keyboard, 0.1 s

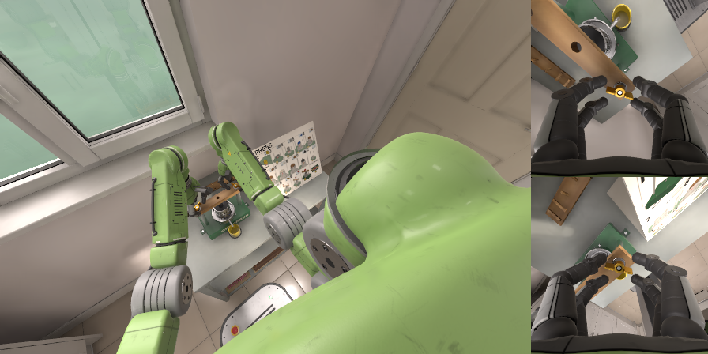R -121 634 429, 0 100 0, 99 0 -14, 35, tips 18 -25 146, 18 26 147, -18 25 147, -18 -25 147. L -258 636 331, 0 100 0, -16 0 -99, 35, tips 19 26 147, 18 -25 146, -18 -25 147, -18 25 147. Base. Camera 848, 0 81 59, 100 0 0

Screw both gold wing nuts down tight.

R> q12 L> q12
